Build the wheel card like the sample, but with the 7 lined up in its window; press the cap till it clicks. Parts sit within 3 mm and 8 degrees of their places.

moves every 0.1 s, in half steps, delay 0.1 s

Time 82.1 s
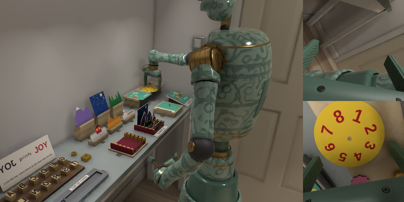C522 R507659705499600500422499562110e567596664 L526700543513525596577436506110e547628457

R500510497
R491506486
R481504476
R482504477
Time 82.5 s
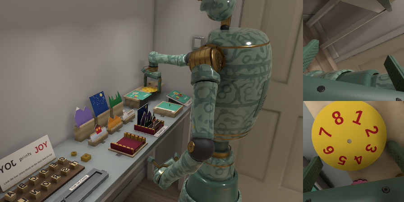C522 R506661705499600501422498562110e566596663 L526700543513525596577436506110e547628457

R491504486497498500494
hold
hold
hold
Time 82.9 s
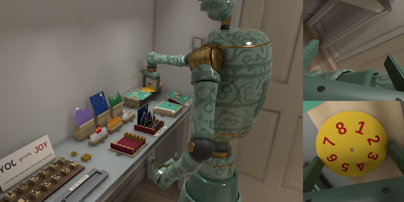C522 R504662702498600501422498562108e565597662 L526700543513525596577436506110e547628457

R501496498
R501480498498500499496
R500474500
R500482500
